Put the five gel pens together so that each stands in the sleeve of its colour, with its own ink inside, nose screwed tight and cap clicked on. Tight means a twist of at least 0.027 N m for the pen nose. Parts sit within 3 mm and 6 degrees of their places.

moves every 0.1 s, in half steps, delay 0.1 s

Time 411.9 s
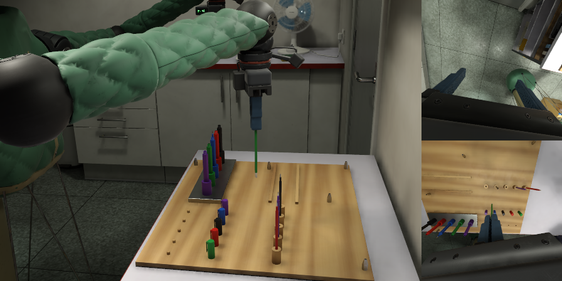C520 R516582495501600499507499400003e437538397 L504567703500600500482500402110e398567746

R435450606e541470548
R433454608
R433456608
R438466599
R443474591
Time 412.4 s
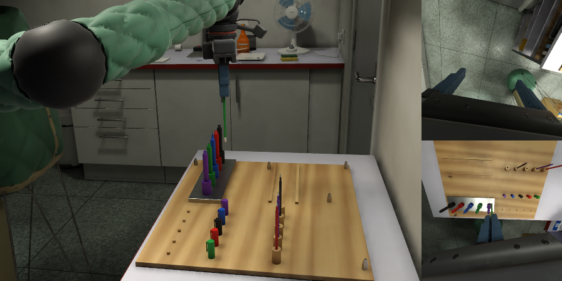C520 R500571523501600499507499400003e446530409 L504567703500600500482500402110e398567746

R454496573
R464512556
R477528531
R489532511e513516513
R496528500e509516505
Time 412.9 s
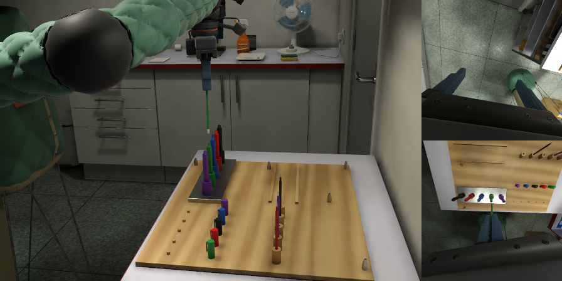C520 R493575535500600500507500400003e452530416 L504567703500600500482500402110e398566746

R498518498e506510503
R496508498
R496502498
hold
hold
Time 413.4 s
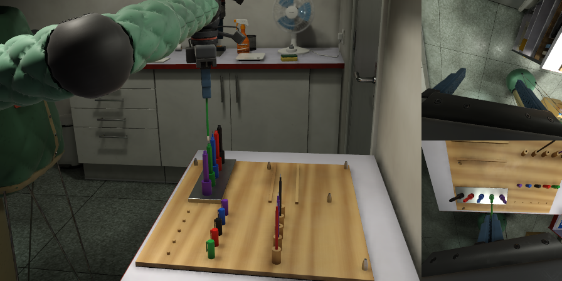C520 R493578535500600500507500400003e452530416 L504567703500600500482500402110e398567746

R500498498
hold
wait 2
R496500498
R498504498502500498500
R498506498
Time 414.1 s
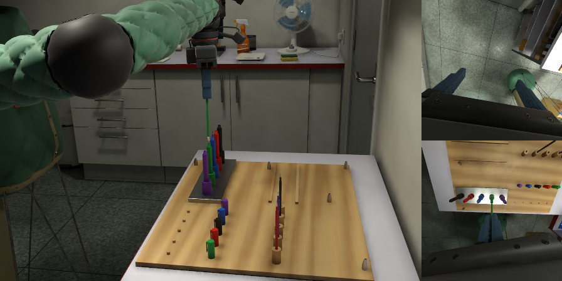C520 R493579535501600500507500400003e452531416 L504567703500600500482500402110e398567746

R498508498
R498508498
R498510498
R498506498
hold
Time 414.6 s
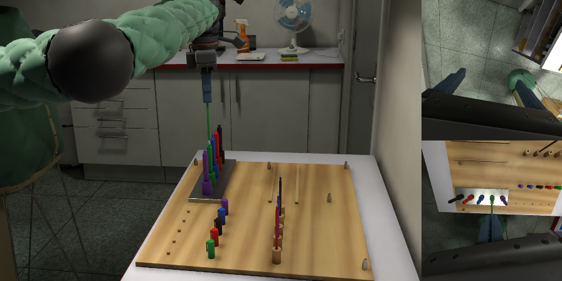C520 R493582536501600500507500400003e452533415 L504567703500600500482500402110e398567746

hold
R498522498
R498550498
R498574496
R498582498
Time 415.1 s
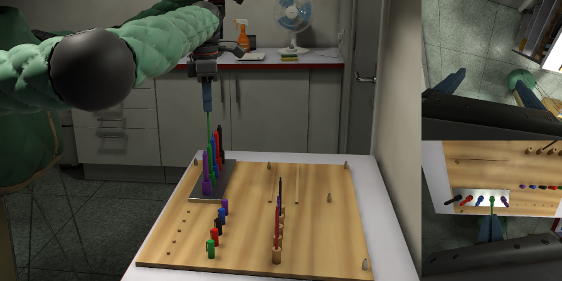C520 R493591535501600500507500400003e453538415 L504567703500600500482500402110e398566746

R496580498
R496570498
R498550498
R498536498e507518505
R498518498
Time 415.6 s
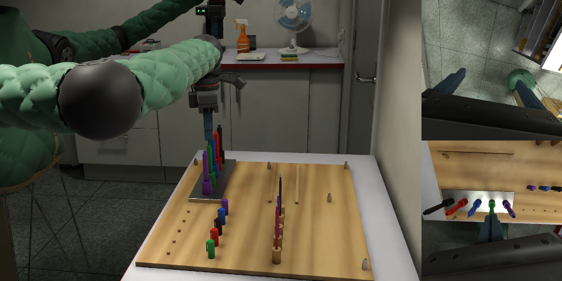C520 R493607535501600500507500400003e454546415 L504567703500600500482500402110e398567746

R498506498
R498500498
hold
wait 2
R498496498500500500515
hold
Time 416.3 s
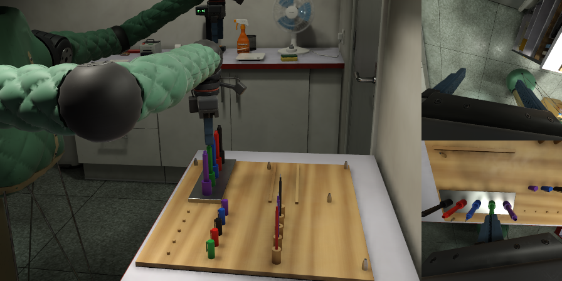C520 R493609535501600500507500400003e454546415 L504567703500600500482500402110e398567746

hold
hold
hold
hold
hold
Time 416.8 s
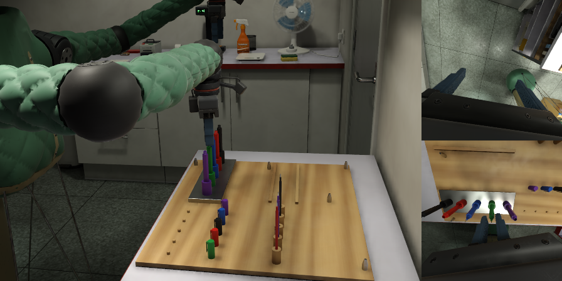C520 R493609535501600500507500400018e454546415 L504567703500600500482500402110e398567746

hold
R496468498
R499436492
R516422458
R534434420 L496496498
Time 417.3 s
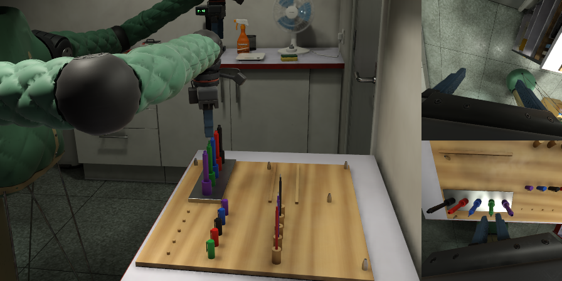C520 R495599533501600500507500400018e452542413 L504567703500600500482500402110e398567746

R547456392
R552474382500500502500
R552490382e454506449
R554494382
R554496380
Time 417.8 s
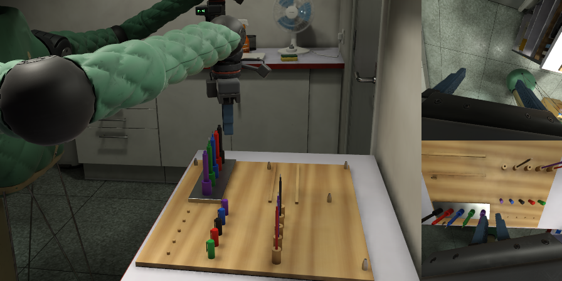C520 R508593504500600501507501400018e438542397 L504566703500600500482500402110e398567746

R554500380
R552502382
R554506380e471508475
R549510390e478512480
R542514403e487516487
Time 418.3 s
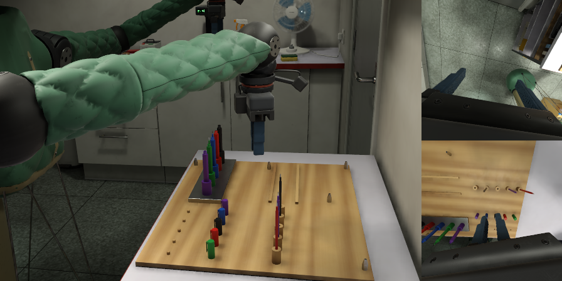C520 R521594474500600501507501400018e427545388 L504567703500600500482500402110e398567746

R534526420e491518491
R526534441
R513538468
R504536483
R497528494
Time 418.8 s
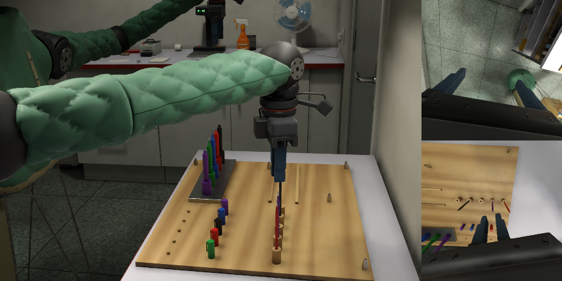C520 R527603461500600500507500400018e424549385 L504567703500600500482500402110e398567746

R498518498
R498508500
R498504500
hold
R496500498
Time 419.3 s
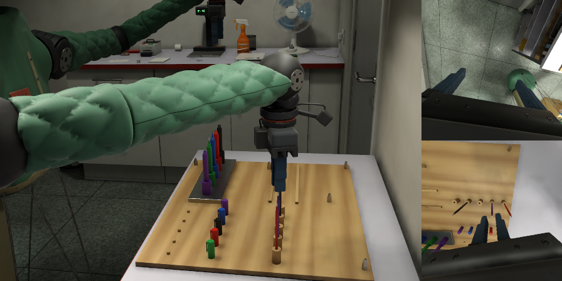C520 R527606461500600500507500400018e424550385 L504567703500600500482500402110e398567746

hold
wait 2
R498510498
R498520498
R498526498
R498522498
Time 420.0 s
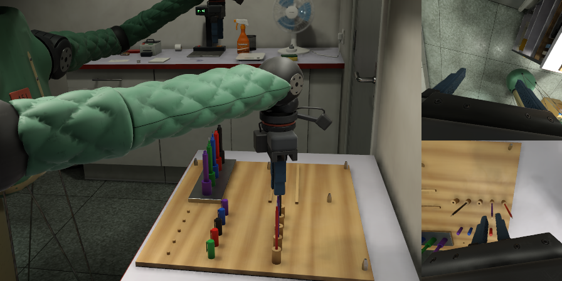C520 R527609461500600500507500400018e424552385 L504567703500600500482500402110e398567746

R498516498
R498508498
hold
hold
R498498498500500500482
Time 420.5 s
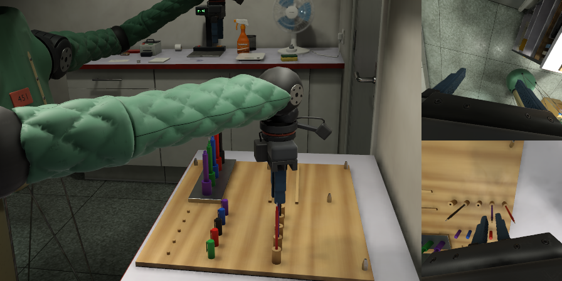C520 R527612461500600500507500400018e424553385 L504567703500600500482500402110e398567746

hold
hold
hold
hold
hold
R498466498
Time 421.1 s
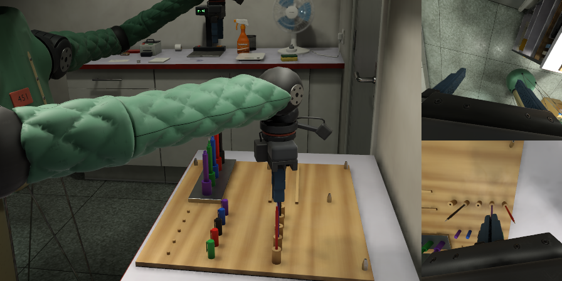C520 R527612461500600500507500400003e424553385 L504567703500600500482500402110e398567746

R496432500
R486402516e511462511
R474394537e516454516
R459406565e520458520
R445422586500500502500e527468525
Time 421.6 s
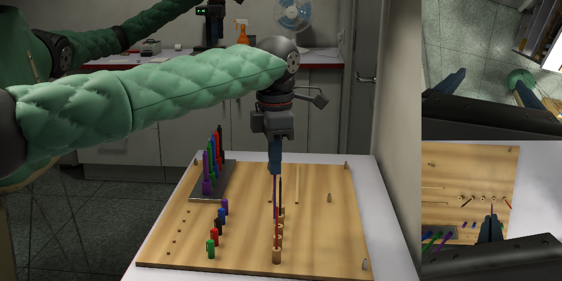C520 R524593466501600500507500400003e425544386 L504567703500600500482500402110e398567746

R440436597e531472529
R436442601e534470533
R436448599e536470536
R433450606e541466542
R431452608
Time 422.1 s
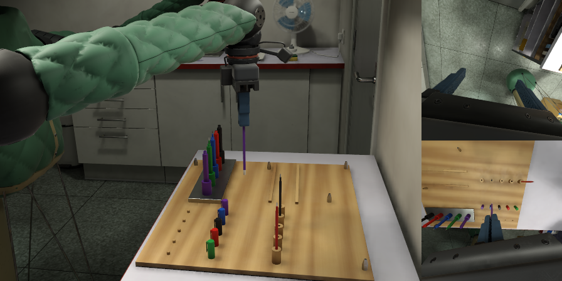C520 R509578491500600500507500400003e432535393 L504567703500600500482500402110e398567746

R433456606
R440466595
R445476586
R454496573
R464514554
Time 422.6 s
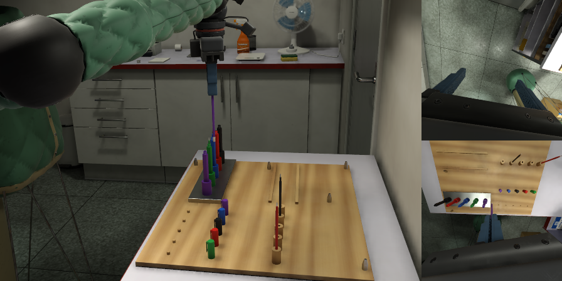C520 R494570517500600500507500400003e441528404 L504567703500600500482500402110e398567746

R477528531
R487532511
R494528501
R498518498
R498508498
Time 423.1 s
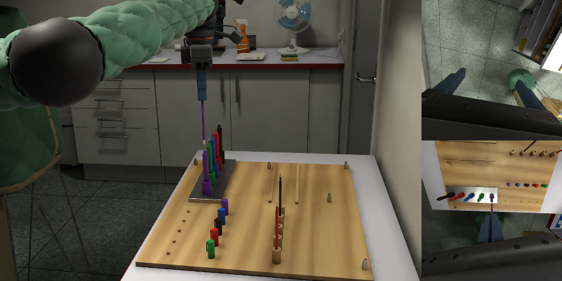C520 R491577523500600500507500400003e443531405 L504567703500600500482500402110e398567746

R498504498
R498500498
hold
hold
R498498498
R498502498
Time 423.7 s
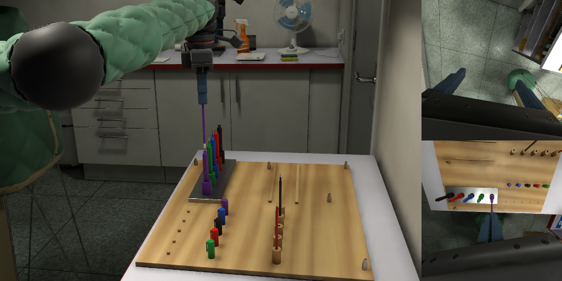C520 R491578523500600500507500400003e444532405 L504567703500600500482500402110e398567746

R500508498
R498510498
R498510498e507502507
R498508498
R498506498
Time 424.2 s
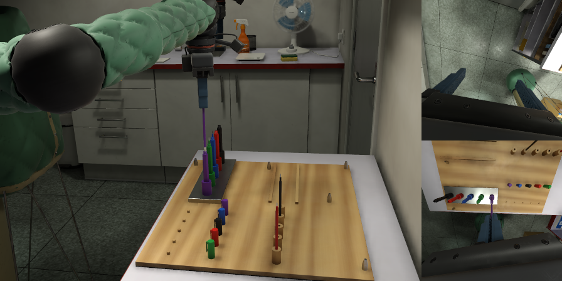C520 R491581523500600500507500400003e444532405 L504567703500600500482500402110e398567746

hold
hold
hold
R498522498
R498548498
R496574498
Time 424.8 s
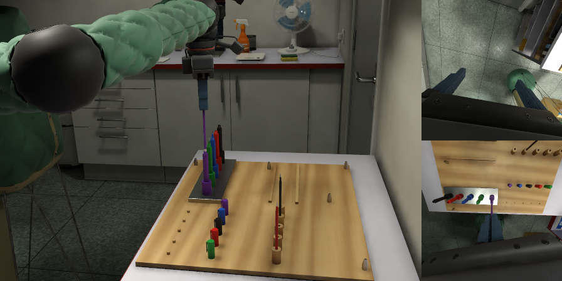C520 R491585523500600500507500400003e444535405 L504567703500600500482500402110e398567746

R498584498
R496584498
R498568498
R498552498e509526505
R498536498
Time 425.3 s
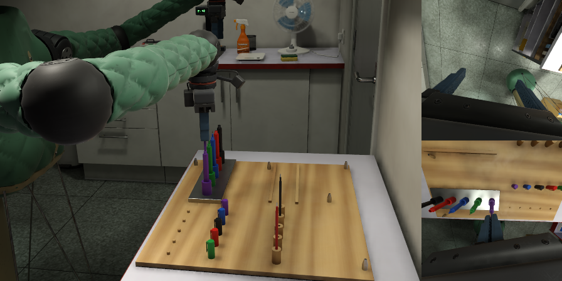C520 R491604523500600500507500400003e446545404 L504567703500600500482500402110e398567746

R496518498
R496508498
R498500498
hold
hold
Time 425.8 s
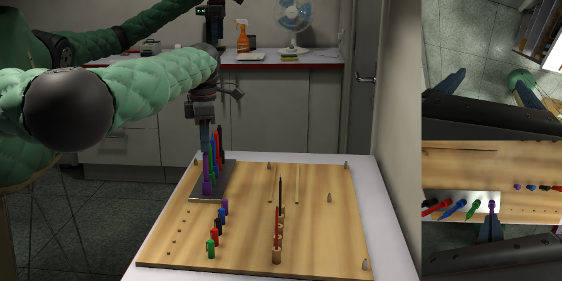C520 R491609523500600500507500400003e446546404 L504567703500600500482500402110e398567746

R498498498500500500515
hold
hold
R498496498
hold
hold
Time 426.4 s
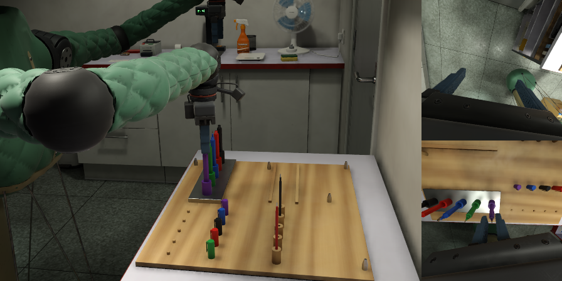C520 R491609523500600500507500400018e446546404 L504567703500600500482500402110e398567746

hold
R498466498
R503434494
R531418469
R560432437
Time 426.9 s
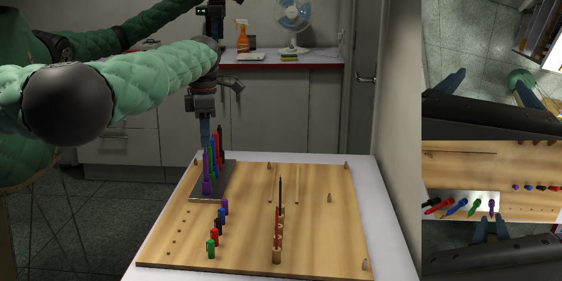C520 R492601522500600500507500400018e444542404 L504567703500600500482500402110e398567746

R583454415
R591480406e482498482
R596494405
R596498405
R589508410
